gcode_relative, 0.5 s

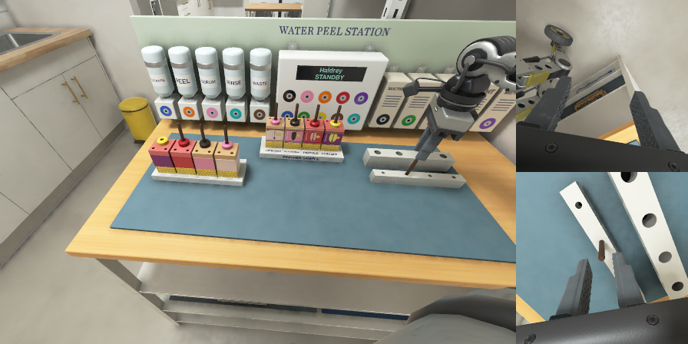R 359 -539 115, 0 0 -100, 74 -67 0, 24. L 201 418 254, 0 0 -100, 95 33 0, 64. Base. Head -20 45. Camera 117 -28 445, 67 -24 -71, -34 -94 0

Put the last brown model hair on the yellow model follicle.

T1 G91 G1 X-0.9 Y0.4 Z-37.8
